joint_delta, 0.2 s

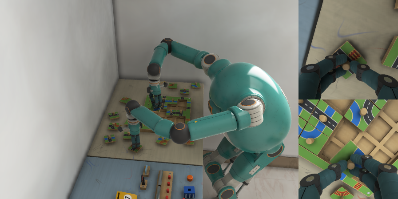R joints 93 83 -58 127 94 -89 -43, 418 -236 82, -1 1 -100, -34 94 1, 2, tips 0 -9 146, 12 12 147, -12 8 147. L joints 109 31 -71 70 -98 90 -28, 581 3 25, 0 0 -100, 0 -100 0, 4, tips 0 11 145, 12 -10 147, -12 -10 146. Torso joints 356. Base. Camera 755 1311 1199, -16 -81 -56, -98 21 -2

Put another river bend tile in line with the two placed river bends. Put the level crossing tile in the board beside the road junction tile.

R491545482478496529351498t500503499i500499500m500498499 L501500500500500501500498t500498499i500501500m500501500
